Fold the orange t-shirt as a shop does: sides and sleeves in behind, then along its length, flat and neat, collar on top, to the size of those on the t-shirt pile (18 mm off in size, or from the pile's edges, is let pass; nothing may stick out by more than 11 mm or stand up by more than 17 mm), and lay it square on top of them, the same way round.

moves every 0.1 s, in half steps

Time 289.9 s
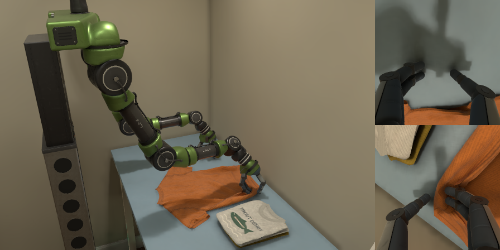C523 R568714562518598491411520541028t500477645i512522646m488522646e468648532 L522715648500600500599500483049t500533645i512467646m488467647e422653625

L504444486
L507436481
L508434477
L508434473
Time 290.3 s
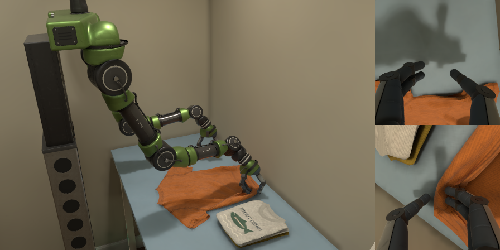C523 R568714562518598491411520541028t500477645i512522646m488522646e468648532 L523705646500600500599500483049t500533645i512467646m488467647e422653624

Rm500500501 L510434469
Ri500500501 L511436463
L512440455
L513444449
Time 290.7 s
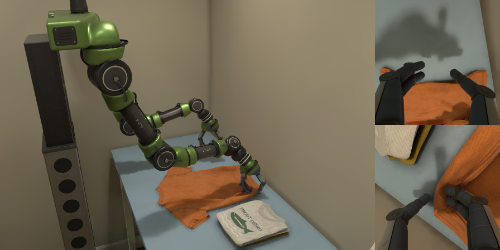C523 R568714562518598491411520541028t500477645i512522647m488522647e468648532 L525694640500600500599500483049t500533645i512467646m488467647e424652623

L511450448
L509460458
L505474469
L503484484
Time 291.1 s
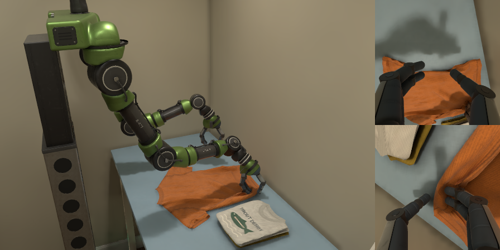C523 R568714562518598491411520541027t500477645i512522647m488522647e468648532 L526687633500600500599500483049t500533645i512467646m488467647e426652622

Rm500501499
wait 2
L498500499
hold
L503504495
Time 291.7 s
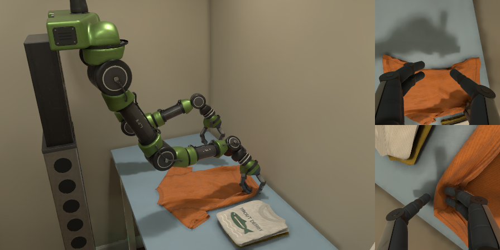C523 R568714562518598491411520541028t500477645i512522647m488522646e468648532 L527686632500600500599500483049t500533645i512467646m488467647e426652621

L508510488500502500500
Rm500500501 L517520473
L528532458500504500500
L537544444
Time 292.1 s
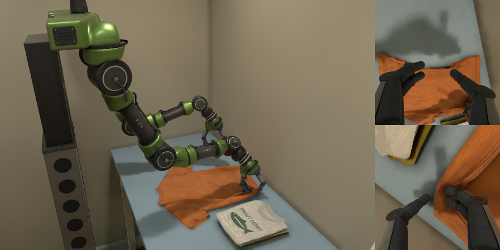C523 R568714562518598491411520541028t500477645i512522647m488522646e468648532 L528688629500600500598500482049t500533645i512467646m488467647e428651621

L542552438500504500500
L540554437
L538554441
L532550451499502497500
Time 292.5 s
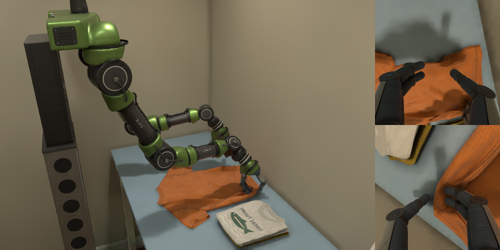C523 R568714562518598491411520541028t500477645i512522647m488522647e468648532 L536699618499600500598501480049t500533645i512467646m488467647e433649618

L526548459
Ri500501500 L516544470
L514542475
Rm500500499 L508540482
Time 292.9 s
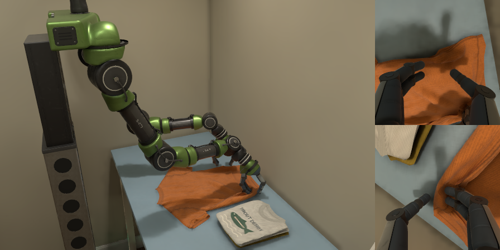C523 R568714562518598491411520541028t500477645i512522646m488522647e468649532 L540707612500600500598500479049t500533645i512467646m488467647e436648616

L508540484
L506538487
R496500498 L505534489
L504530491
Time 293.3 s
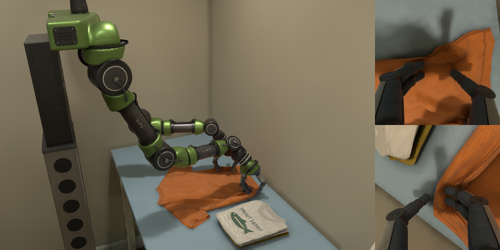C523 R568714562518598491411520541028t500477645i512522646m488522646e468649532 L541713610500600500598500479049t500533645i512467646m488467647e438647615

Rm500500501 L501526494
L500520496
L498512499
L496512498
